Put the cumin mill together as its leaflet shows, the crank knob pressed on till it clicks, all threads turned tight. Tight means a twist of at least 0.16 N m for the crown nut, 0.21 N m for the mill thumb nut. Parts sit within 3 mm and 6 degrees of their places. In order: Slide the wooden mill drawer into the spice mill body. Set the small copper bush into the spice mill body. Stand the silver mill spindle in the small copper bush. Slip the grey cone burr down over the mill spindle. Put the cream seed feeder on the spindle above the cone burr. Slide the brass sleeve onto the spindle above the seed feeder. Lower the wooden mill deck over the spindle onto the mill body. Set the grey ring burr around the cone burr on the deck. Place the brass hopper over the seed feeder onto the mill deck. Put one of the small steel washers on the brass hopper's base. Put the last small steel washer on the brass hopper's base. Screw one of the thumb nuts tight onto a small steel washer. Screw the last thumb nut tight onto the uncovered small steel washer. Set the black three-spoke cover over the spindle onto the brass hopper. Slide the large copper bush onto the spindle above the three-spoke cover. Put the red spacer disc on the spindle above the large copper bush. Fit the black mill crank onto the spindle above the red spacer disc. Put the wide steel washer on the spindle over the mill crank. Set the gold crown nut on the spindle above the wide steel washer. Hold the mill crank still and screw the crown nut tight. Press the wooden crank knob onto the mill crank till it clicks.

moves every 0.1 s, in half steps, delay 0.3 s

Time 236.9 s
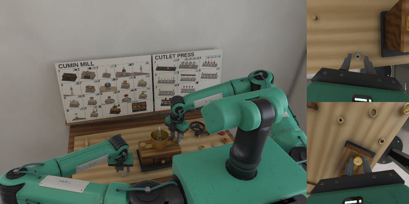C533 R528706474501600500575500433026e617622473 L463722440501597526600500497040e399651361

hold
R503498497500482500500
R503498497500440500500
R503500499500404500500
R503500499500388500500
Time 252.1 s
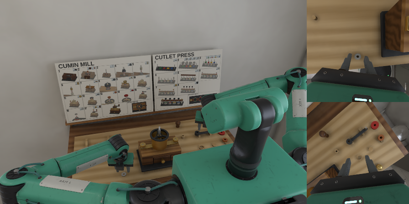C533 R572703490507595531597501477046e657618463 L463722440501597526600500497040e399651361

R584544526503494499500e575558467
R577542523502494501500
R556532517
R533522509
R514512503501498498500
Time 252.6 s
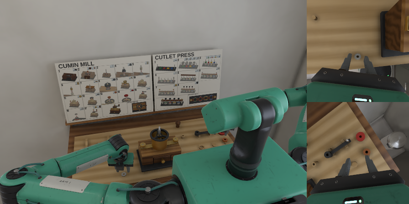C533 R594715496506594533598500482046e674627456 L463722440501597526600500497040e399651361

hold
hold
hold
hold
hold
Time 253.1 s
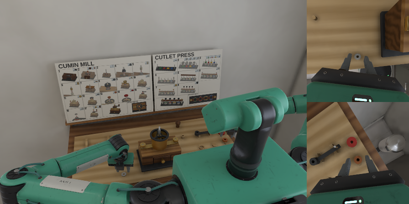C533 R602720499505594534599500485046e680632452 L463722440501597526600500497040e399651361

R499498497
hold
R499498497
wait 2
R501514498e499516504
R500530500e500534506
R501534498
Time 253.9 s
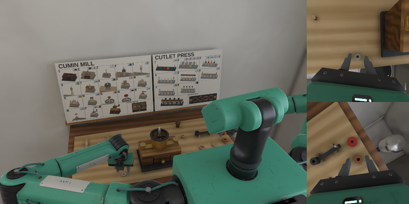C533 R602720499505594534599500485046e680632452 L463722440501597526600500497040e399651361

R501524498
R499512497502500501500
hold
hold
hold
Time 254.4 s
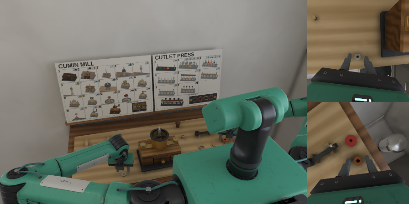C533 R602727499505594534599500485046e680637454 L463722440501597526600500497040e399651361

R503498499500500500460
R501498498500500500460
R501498498500500500464
hold
hold
hold
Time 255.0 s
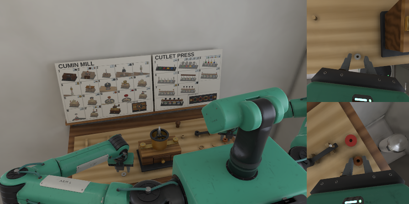C533 R602727499505594534599500485029e680637454 L463722440501597526600500497040e399651361

R497482497
R490464494
R462452483
R433448474e454474531
R416446467e437468540
R410444467e428468541
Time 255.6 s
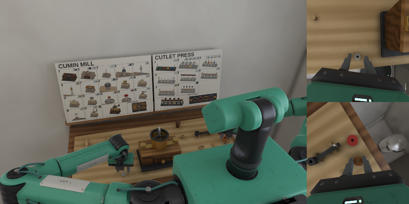C533 R598721498505594534599500485029e679635454 L463722440501597526600500497040e399651361

R411444465e423468539
R409444463e420466535
R411444465e417468532
R411446465e416468528
R411444465e414468522
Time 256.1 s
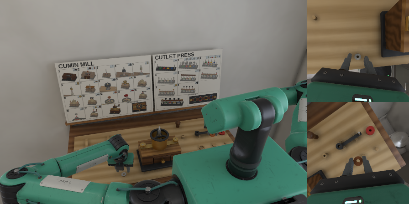C533 R577708491505594534599500485029e664628463 L463722440501597526600500497040e399651361

R411444465e414468518
R411444465e413468513
R412444466e409466508
R413446464
R413446464
